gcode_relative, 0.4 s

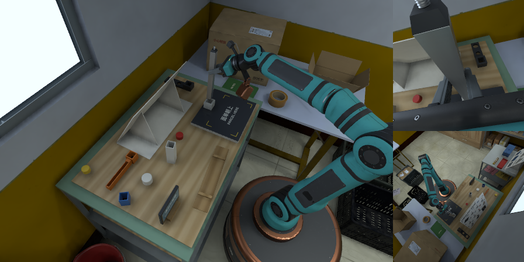R 607 -263 267, 82 -1 -57, -1 -100 0, 25. Base. Camera 297 618 959, 25 -58 -78, -90 -43 4

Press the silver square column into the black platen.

G91 G1 X-0.1 Y-0.4 Z-0.8 A0.0 B0.0 C0.0 S0.4
